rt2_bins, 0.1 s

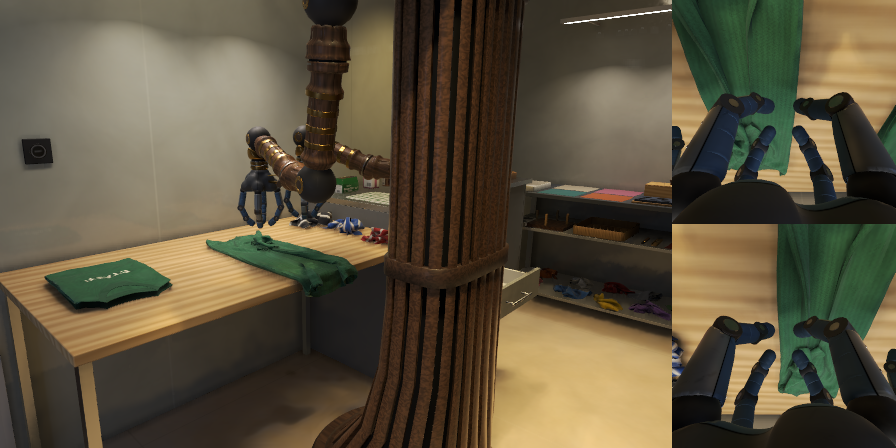R 567 -103 963, 0 0 -100, 70 71 0, 44, tips 0 -32 179, 32 0 179, 0 32 179, -32 0 179. L 564 102 963, 0 0 -100, -71 70 0, 45, tips 0 32 179, 32 0 179, 0 -32 179, -32 0 179. Base. Camera -747 1070 1319, 68 -70 -22, -71 -70 0

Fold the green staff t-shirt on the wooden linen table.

0 127 128 128 128 128 128 198 128 128 128 128 128 128 128 128 128 128 128 128 127 128 128 128 128 128 197 128 128 128 128 128 128 128 128 128 128 128 128 136 128 128
